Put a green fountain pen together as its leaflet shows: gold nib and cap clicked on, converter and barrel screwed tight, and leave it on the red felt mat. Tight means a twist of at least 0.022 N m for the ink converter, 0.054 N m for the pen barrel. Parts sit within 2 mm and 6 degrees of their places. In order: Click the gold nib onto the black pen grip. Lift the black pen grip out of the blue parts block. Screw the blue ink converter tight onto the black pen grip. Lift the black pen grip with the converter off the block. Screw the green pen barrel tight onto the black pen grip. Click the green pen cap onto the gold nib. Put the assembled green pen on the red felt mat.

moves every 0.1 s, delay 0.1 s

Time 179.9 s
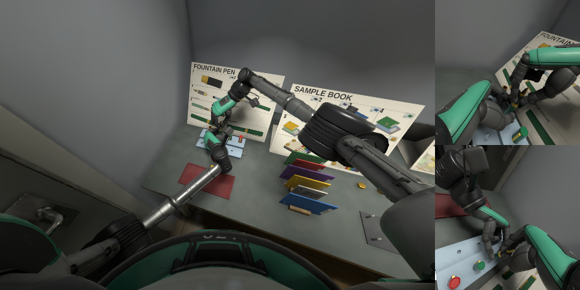C553 R504617367499600502404499472000t515539624i524556626m506550623r490543556l478542551e561555303 L504627366540550577588501453012t515469624i524442626m506441625r490460566l478461559e448600257 E501550

R501500500501523500500 Lt502484495i499505497m500506497
R501500499500536500500e546509488 Lt502486496r500500497l501499497
R501500498500545500500 Lt502488497i499506498m499507498r500500497l501500497
R500500498500548500500 Lr500500497
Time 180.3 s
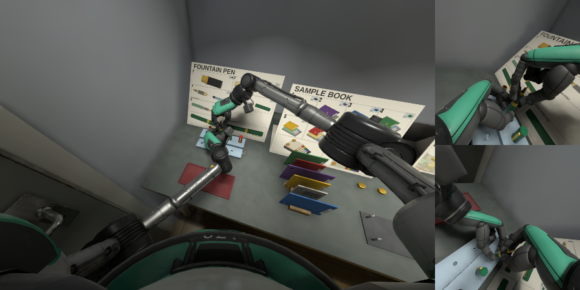C553 R504616367501600502401500516000t515539624i524556626m506551624r490543556l478542551e577558299 L504627366540550577588501453009t515466624i524441625m506442625r490460563l479460556e448600257 E501550

R499500498501547501500 Lr500500497l500500498
R499500499501546501500e518503492 Lm500506497r500500497l500500498
R499500499500546500500
R499500499500547500500 Lt502487496r500499497l500499498
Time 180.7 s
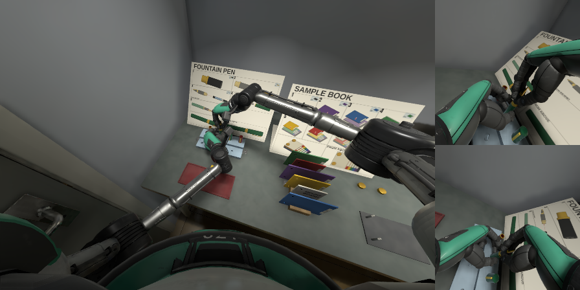C553 R504616367501600501431500572000t515539624i524556626m506551624r490543556l478542551e585559295 L504627366540550577588501453009t515466624i524442625m506442625r490460559l479460554e448600257 E501550

R499500499500550500500
R499500499500554500500
R499500500500556499500 Lr499499499l500499499
R499500500500556499500
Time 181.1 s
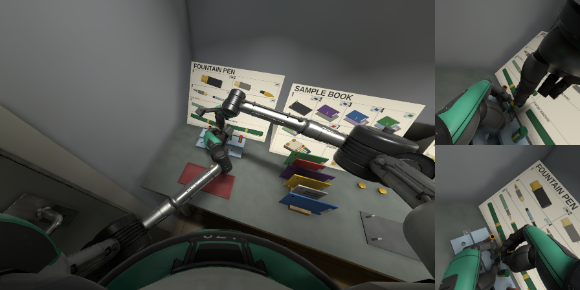C553 R503616366501600499496501600000t515539624i524556626m506551624r490543556l478542551e577563296 L504627366540550577588501453009t515466624i524442625m506442625r490459557l479459552e448600257 E501550

R499500500500555499500e449504509
R499501500500555499500 Lr500499499l500499499
R499500500499556498500
R499501498498553499500e440486506
